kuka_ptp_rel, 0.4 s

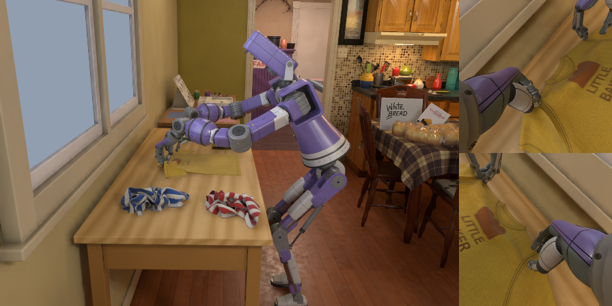R joints 88 30 -59 73 53 -55 11, 672 -124 835, 4 2 -100, 90 42 5, 26, tips 14 26 124, 22 67 126, 4 67 125, -13 67 122. L joints 90 29 -57 70 55 -61 8, 674 131 853, -1 0 -100, -91 42 1, 0, tips 18 -46 122, 22 -59 126, 5 -52 123, -12 -51 122. Torso joints 391. Base. Camera 407 1866 1450, -2 -95 -30, -100 1 2

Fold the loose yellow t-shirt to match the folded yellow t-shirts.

R: PTP_REL {A1 -0.15, A2 -0.05, A3 0.04, A4 -0.04, A5 -0.19, A6 0.42, A7 -0.09}
R: GRIP(51.9)
R: SET_thumb({thumb_x 0.5, thumb_y -7.5, thumb_z 1.0})
R: SET_index({index_x -0.5, index_y 8.3, index_z 0.6})
R: SET_middle({middle_x 0.0, middle_y 8.7, middle_z 0.2})
R: SET_ring({ring_x 0.0, ring_y 7.6, ring_z 0.1})
L: PTP_REL {A1 0.00, A2 -0.01, A3 0.00, A4 -0.05, A5 0.02, A6 0.02, A7 -0.04}
